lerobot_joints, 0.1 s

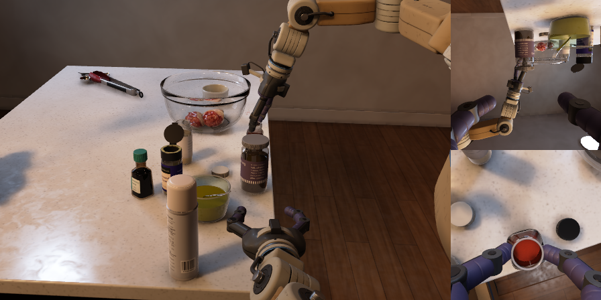R joints 117 80 -122 81 -66 -2 -160, 388 -630 102, 31 -12 -94, -33 -94 1, 25, tips 0 -20 145, 0 22 146. L joints 36 5 -55 84 -35 1 -58, 363 -174 128, 9 -99 -15, 100 9 0, 64, tips 0 41 146, 0 -39 146. Torso joints 591. Camera 386 536 581, 6 -90 -43, -100 -7 1
{"right_j1.pos": 116.9, "right_j2.pos": 80.4, "right_j3.pos": -122.3, "right_j4.pos": 81.3, "right_j5.pos": -66.4, "right_j6.pos": -1.9, "right_j7.pos": -160.1, "right_grip.pos": 20, "right_thumb_x.pos": 0.0, "right_thumb_y.pos": -19.9, "right_thumb_z.pos": 145.3, "right_index_x.pos": 0.0, "right_index_y.pos": 22.2, "right_index_z.pos": 146.1, "left_j1.pos": 36.0, "left_j2.pos": 5.3, "left_j3.pos": -55.4, "left_j4.pos": 83.7, "left_j5.pos": -35.1, "left_j6.pos": 0.8, "left_j7.pos": -57.5, "left_grip.pos": 51, "left_thumb_x.pos": 0.0, "left_thumb_y.pos": 41.5, "left_thumb_z.pos": 145.9, "left_index_x.pos": 0.0, "left_index_y.pos": -39.2, "left_index_z.pos": 146.3, "t1.pos": 590.9}

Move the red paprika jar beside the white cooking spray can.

{"right_j1.pos": 117.8, "right_j2.pos": 80.5, "right_j3.pos": -121.8, "right_j4.pos": 81.4, "right_j5.pos": -67.7, "right_j6.pos": -2.0, "right_j7.pos": -160.2, "right_grip.pos": 8, "right_thumb_x.pos": 0.0, "right_thumb_y.pos": 12.3, "right_thumb_z.pos": 128.2, "right_index_x.pos": 0.0, "right_index_y.pos": -24.2, "right_index_z.pos": 117.6, "left_j1.pos": 36.0, "left_j2.pos": 5.4, "left_j3.pos": -55.4, "left_j4.pos": 83.8, "left_j5.pos": -35.1, "left_j6.pos": 0.8, "left_j7.pos": -57.5, "left_grip.pos": 54, "left_thumb_x.pos": 0.0, "left_thumb_y.pos": 43.0, "left_thumb_z.pos": 145.9, "left_index_x.pos": 0.0, "left_index_y.pos": -42.1, "left_index_z.pos": 146.3, "t1.pos": 591.0}
